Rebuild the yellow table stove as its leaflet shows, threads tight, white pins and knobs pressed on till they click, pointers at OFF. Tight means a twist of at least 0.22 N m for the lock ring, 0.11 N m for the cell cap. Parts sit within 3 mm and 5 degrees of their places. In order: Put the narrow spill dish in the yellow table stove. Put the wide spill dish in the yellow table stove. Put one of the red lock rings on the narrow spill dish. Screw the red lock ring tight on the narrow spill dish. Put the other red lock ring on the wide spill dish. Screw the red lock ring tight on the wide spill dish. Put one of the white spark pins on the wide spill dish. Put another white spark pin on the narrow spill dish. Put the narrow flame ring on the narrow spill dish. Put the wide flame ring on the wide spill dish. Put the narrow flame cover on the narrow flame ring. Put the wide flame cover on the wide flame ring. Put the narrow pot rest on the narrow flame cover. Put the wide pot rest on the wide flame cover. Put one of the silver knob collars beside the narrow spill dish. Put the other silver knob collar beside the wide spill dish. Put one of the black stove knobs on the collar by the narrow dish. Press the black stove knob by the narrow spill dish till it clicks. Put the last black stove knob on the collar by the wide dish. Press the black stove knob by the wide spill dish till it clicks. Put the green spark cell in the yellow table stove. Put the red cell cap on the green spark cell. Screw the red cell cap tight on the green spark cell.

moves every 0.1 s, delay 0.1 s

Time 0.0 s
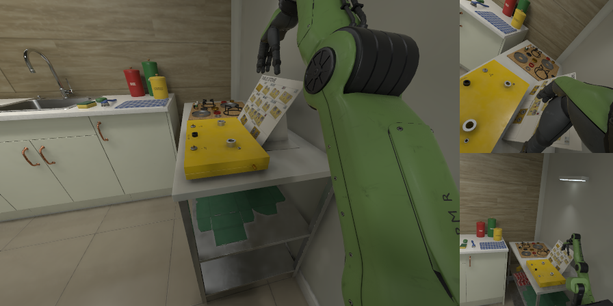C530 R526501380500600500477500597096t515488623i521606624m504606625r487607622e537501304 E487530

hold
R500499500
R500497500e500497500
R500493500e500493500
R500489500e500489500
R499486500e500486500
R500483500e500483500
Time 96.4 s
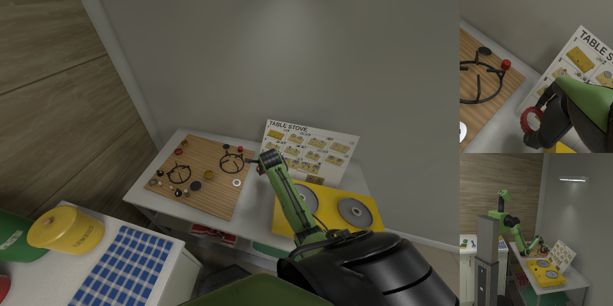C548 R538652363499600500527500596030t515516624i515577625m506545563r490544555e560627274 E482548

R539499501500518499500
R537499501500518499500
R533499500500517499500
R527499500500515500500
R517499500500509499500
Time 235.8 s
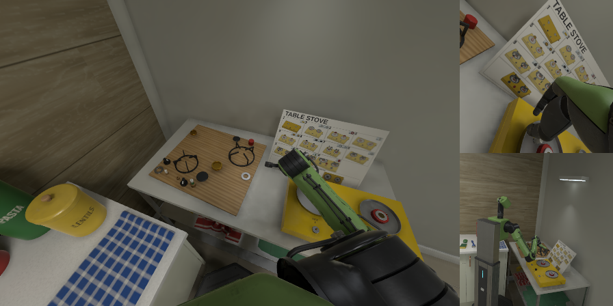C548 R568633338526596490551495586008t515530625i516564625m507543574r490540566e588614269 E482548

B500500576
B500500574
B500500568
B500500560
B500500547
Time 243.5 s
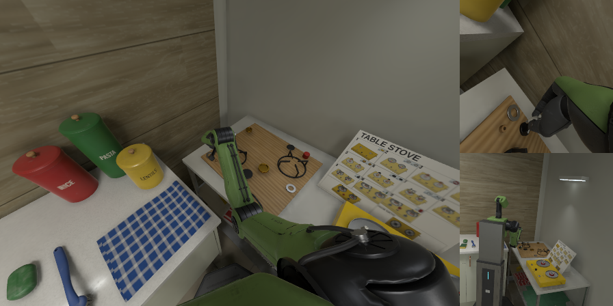C548 R478632379518593533421493561000t515537624i516558626m507545563r490543556e513620289 E482548

R490495491500496500500
R496498496
hold
hold
hold
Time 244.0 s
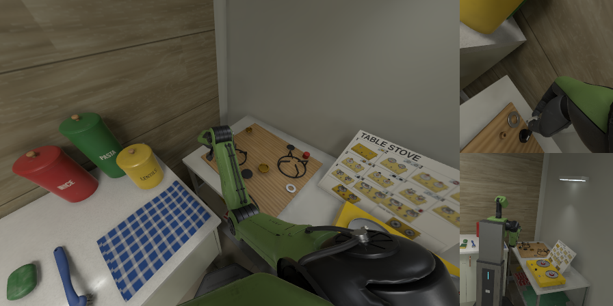C548 R475630376517592534418493557000t515537624i516558626m507545563r490543556e510619288 E482548

hold
hold
R499501500
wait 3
B500500499
B500500495
B500500487
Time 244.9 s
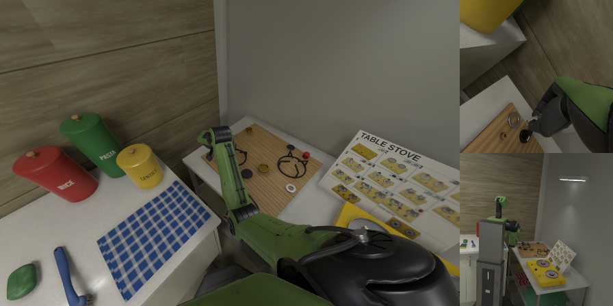C548 R474630376516593534418493557000t515537624i516558626m507545563r490543556e510619288 E482548

B500500479
R501499500 B500500472
B500500466
R501500500 B500500460
B500500454
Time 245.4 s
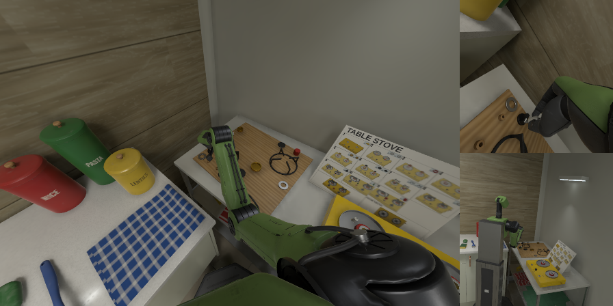C548 R475630376516593534418493557000t515537624i516558626m507545563r490543556e510619288 E482548

B500500448
B500500441
R501499500 B500500437
B500500432
B500500428
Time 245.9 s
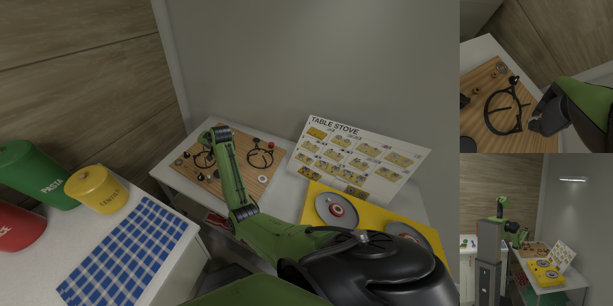C548 R475630376517593534418493557000t515537624i516558626m507545563r490543556e510619288 E482548

B500500423
R501500500 B500500420
B500500417
B500500415
B500500413
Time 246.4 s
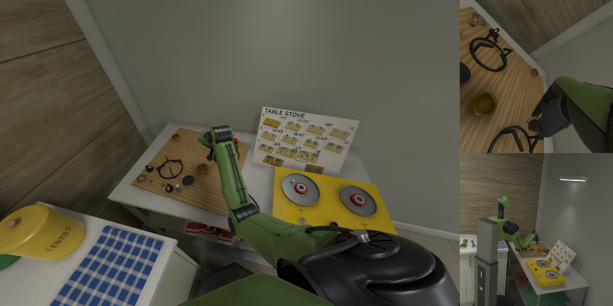C548 R475630376517592534418494557000t515537624i516558626m507545563r490543556e512619288 E482548

R500500499500500500500 B500500411
B500500411
B500500411
B500500410
B500500411
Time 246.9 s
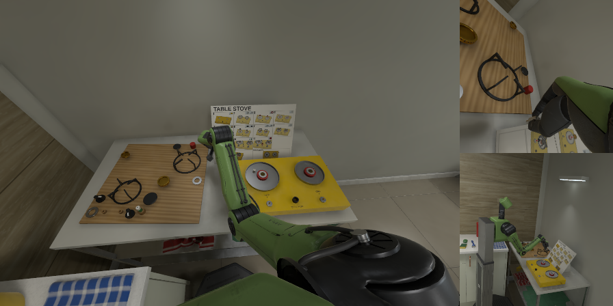C548 R475630376517593534418493557000t515537624i516558626m507545563r490543556e512619288 E482548

B500500412
B500500415
B500500417
B500500421
B500500425
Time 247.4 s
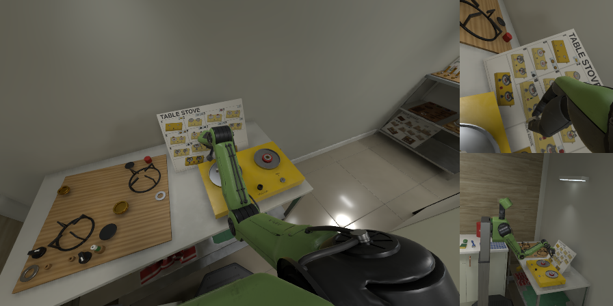C548 R475630376517593534418493557000t515537624i516558626m507545563r490543556e510619288 E482548

B500500428
B500500432
B500500437
B500500443
R499500500 B500500449
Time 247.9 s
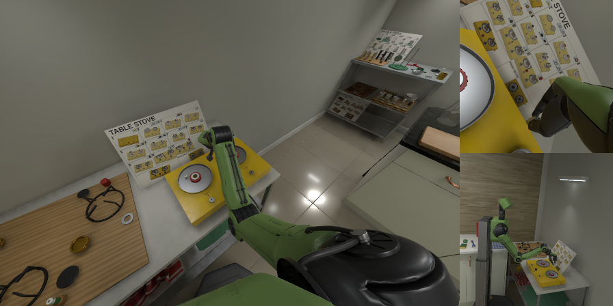C548 R475630376517593534418493557000t515537624i516558626m507545563r490543556e510619288 E482548

B500500455
B500500461
B500500468
B500500474
B500500481
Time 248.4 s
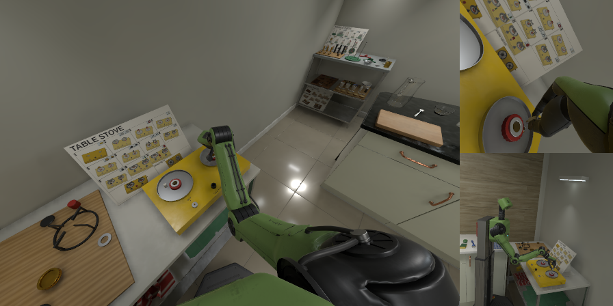C548 R475630376516593534418493557000t515537624i516558626m507545563r490543556e510619288 E482548

R499500500 B500500488
hold
hold
hold
R495503507500501501500 B500500500
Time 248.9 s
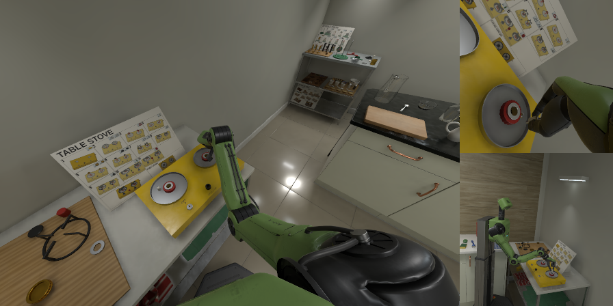C548 R475630376516593534418493557000t515537624i516558626m507545563r490543556e510619288 E482548

R491506514499502502500
R489508516499503502500
R490509515499502502500
R492510511500502502500
R495511508500502502500
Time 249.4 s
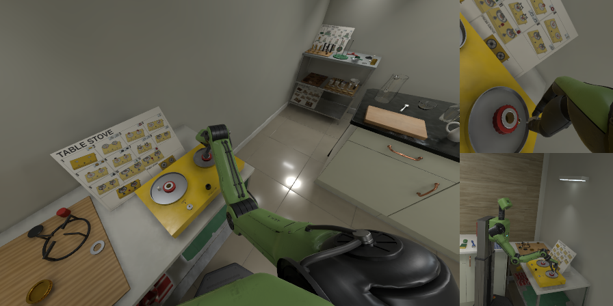C548 R471633382515594532420492560000t515537624i516558626m507545563r490543556e509616292 E482548

R497511504
R499510502t502513496i502487495m500500499
R499509500
R500507499
R500504499
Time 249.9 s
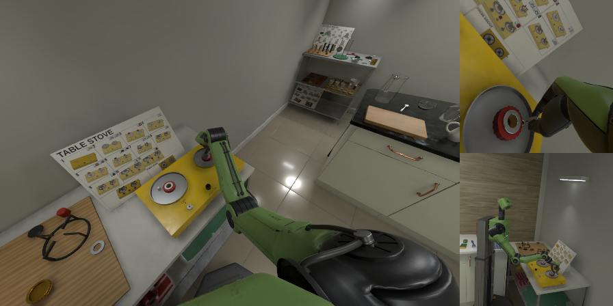C548 R469639384514594532422491561000t515536625i516558625m507545563r490543556e509616292 E482548

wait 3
R500500500
hold
R501500501
hold
hold
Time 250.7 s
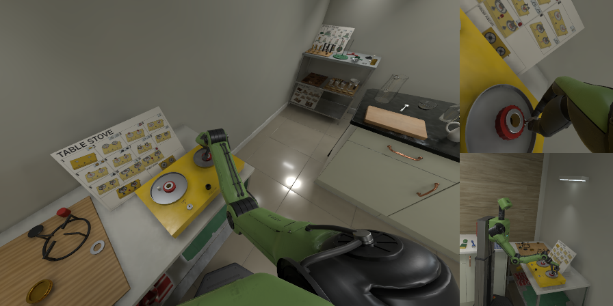C548 R469640384514594532422491561000t515536625i516558625m507545563r490543556e509617292 E482548

hold
R500501499
R499502499
R499503499
R500503500
R500503500
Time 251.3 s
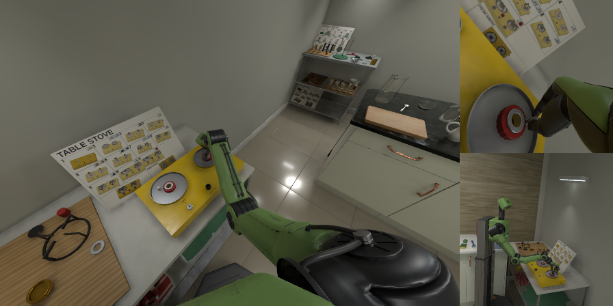C548 R469640384514594532422491561000t515536625i516557625m507545563r490543556e509617292 E482548

R500503500t502512496i502490496
R500504500t501508498i501494498
R500504500t501509497i501492497
Rt502510497i502490497
Rt503511496i502489496
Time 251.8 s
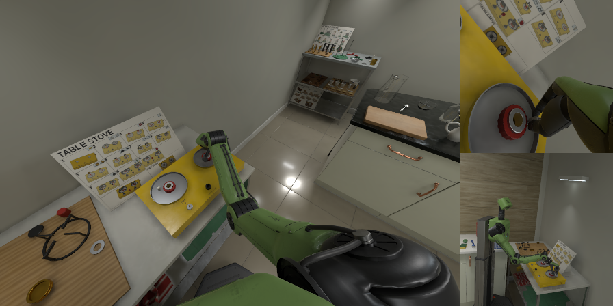C548 R469641385514594532422491561000t515536625i516558625m507545562r490543556e509617292 E482548

Rt503513496i502488496
Ri501487496
R501503500t502515495i502485495
R501504500t503520492i504480492
R501505500500501500500t503521492i504479491
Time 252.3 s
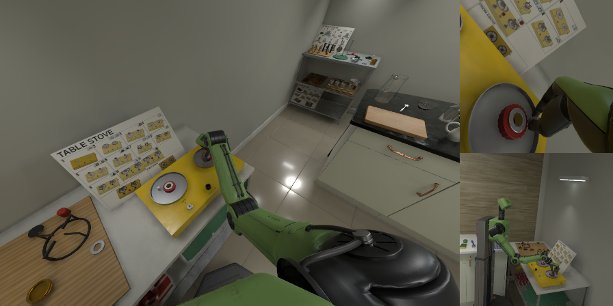C548 R469641385514594532422491561000t515537624i516558625m507545562r490543556e509617292 E482548

R501506500t503521492
R501507500i500478490
R501507500t506519493
R502507500t508519493
Ri503479491
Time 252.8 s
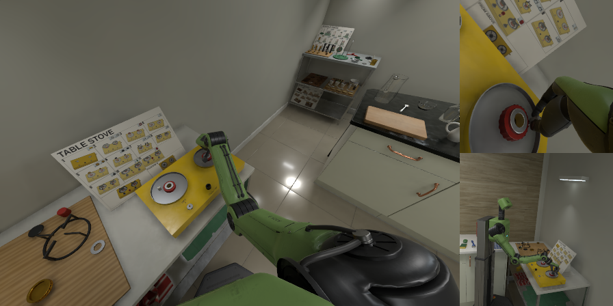C548 R469642385514593533422490562000t512538624i516558625m507545562r490543556e510617292 E482548

hold
hold
R500507500
R500508499
R499508499
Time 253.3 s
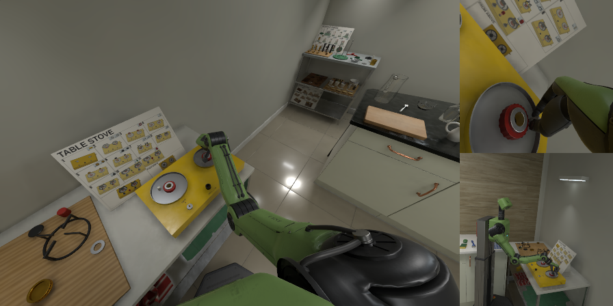C548 R469642385514593533422490562000t514537624i516557625m507545562r490543556e509617292 E482548

R499509499t508521492
hold
R500509500498500499500
hold
hold
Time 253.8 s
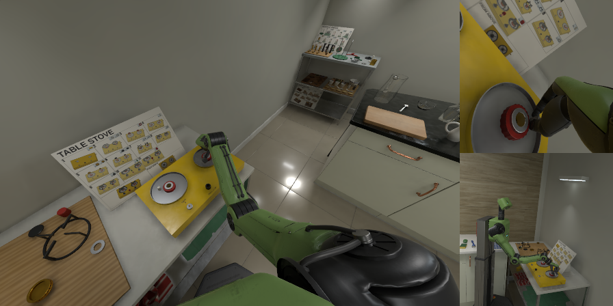C548 R469642385514594533422490562000t514537624i516557625m507545562r490543556e509617292 E482548

R500509500
R500509500
R500509499
R499510499
R499511500t509521492i503480492
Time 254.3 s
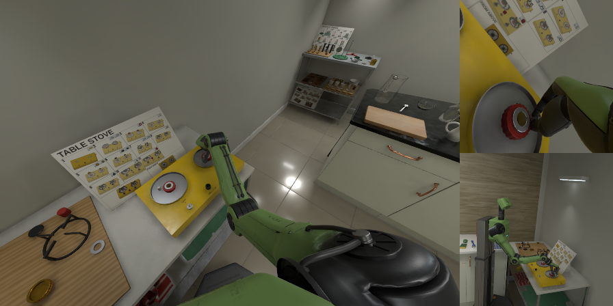C548 R469643385514594533422490562000t514538624i516558625m507545562r490543556e509617292 E482548

R500511500
R500511500
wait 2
R500507500t505511497i501490497
R500504500t500499500i500499500
R500502501t500498500i500501500
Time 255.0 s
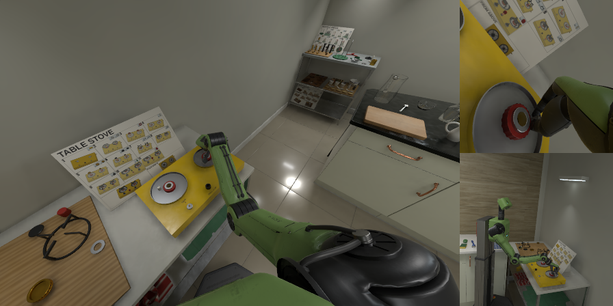C548 R469643385514594532422490562000t513537624i516558626m507545562r490543556e509617292 E482548

R500499501t501497500i500502500
R501494501498502501500t501497500i500504500
R501489501496504502500t501494500i499505500m500500502r500499502
R500483501493506504500t502494500i499505500m500499507r500499505
R500480501492507504500t501496500i499502500m500499505r500499505
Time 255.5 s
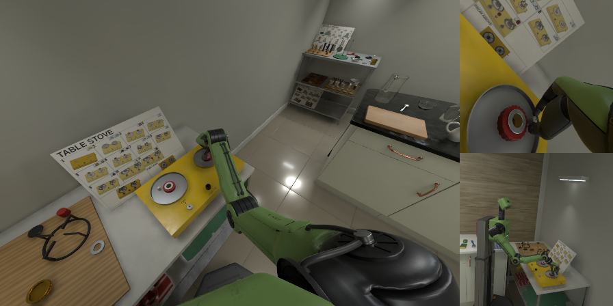C548 R469640384513595527424492565007t514532624i515563626m507545563r490542557e509616292 E482548

R500479502494506503500t501499500m499499507r500499505
R501481501496504502500m499500505r500499505
R500488501i500499500m499500505r500499505
R500495500m500500502
Rm500500502
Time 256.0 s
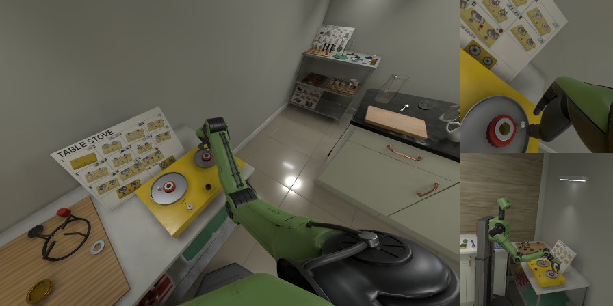C548 R469632385511598519430494571009t515529624i515565626m506543572r490540565e508612297 E482548

hold
R501500499499501501500t500496500i500503500
R504500491497505503500t500488500i500512500
R508500481494509506500t500483500i500517500
R511500474492512508500
R512500472492514508500
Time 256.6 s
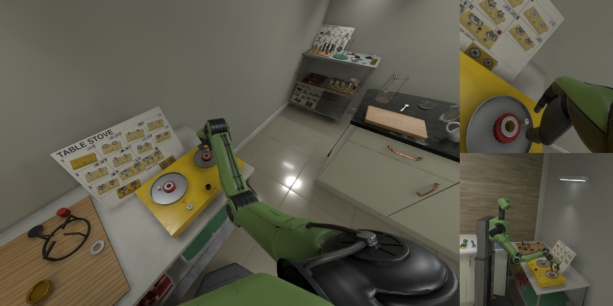C548 R471632380508599514435494576024t515520625i515574626m506543574r490540566e509614295 E482548

R513500472492515509500
R513500472492515509500
R512500473493515510500
R512500473493515510500
R512501473494515510500
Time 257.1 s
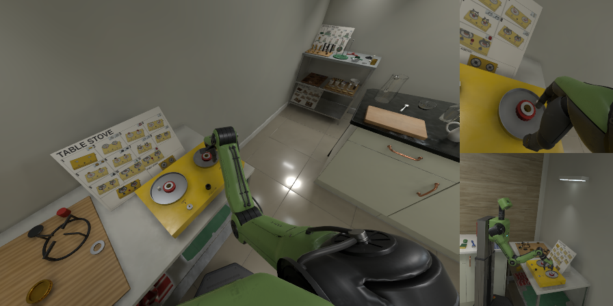C548 R476632366493600500457496590035t515512624i515581626m506543574r490540566e513622285 E482548

R512501473495515510500
R513501472495516511500
R513500471496515510500
R514501466497511508500
R514501463498506505500
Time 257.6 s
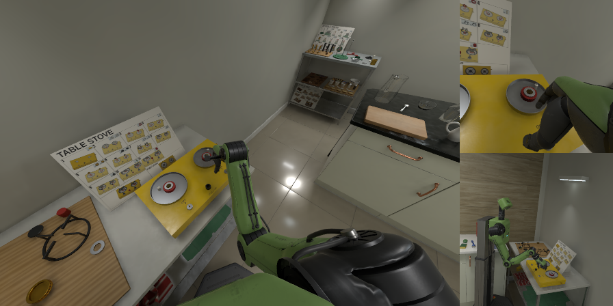C548 R482632351474596497484499599035t515512624i515581626m506543574r490540566e518629272 E482548

R512500465
R510500471
R506500483
hold
hold
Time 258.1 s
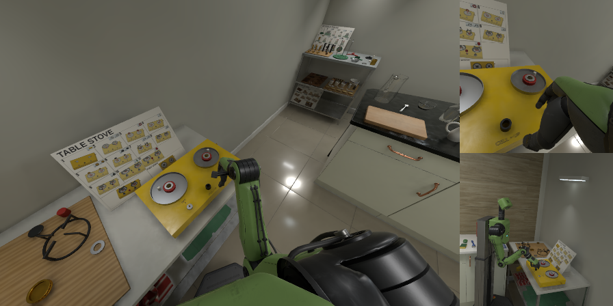C548 R488632336469595497490500599035t515512624i515581626m506543574r490540566e521633259 E482548

hold
R500500500500500500500
R500500500
B500500503
B500500507
B500500514
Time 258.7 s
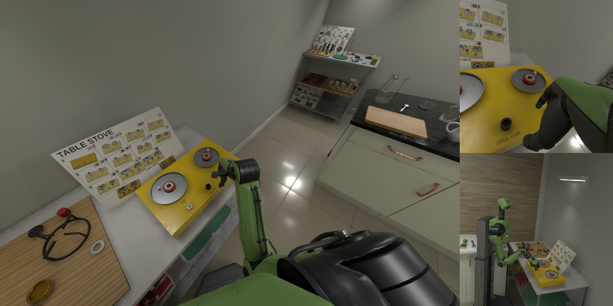C548 R488632336469595497490500599035t515512624i515582626m506543574r490540566e521633259 E482548

B500500520
B500500525
R499500500 B500500530
B500500536
B500500541
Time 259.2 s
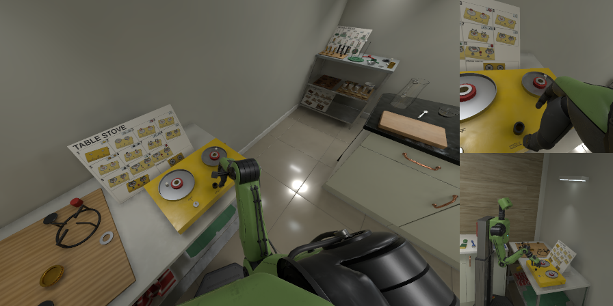C548 R488632336469595497489500599035t515512624i515582626m506543574r490540566e521633259 E482548

B500500546
B500500550
B500500556
B500500560
R499500500 B500500564
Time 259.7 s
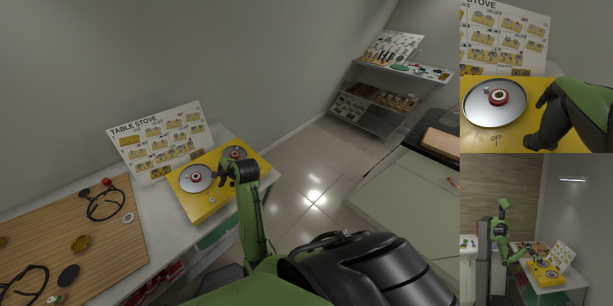C548 R488632336469595496489500599035t515512624i515582626m506543574r490540566e520633259 E482548

B500500568
B500500572
B500500575
B500500578
B500500581
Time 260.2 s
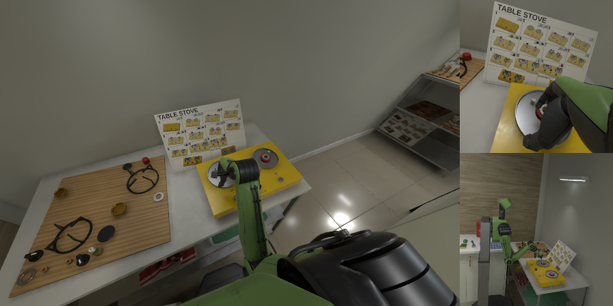C548 R488632336469595496489500599035t515512624i515582626m506543574r490540566e520633259 E482548

B500500584
R499500499 B500500586
B500500588
B500500590
R500500500500500500500 B500500590
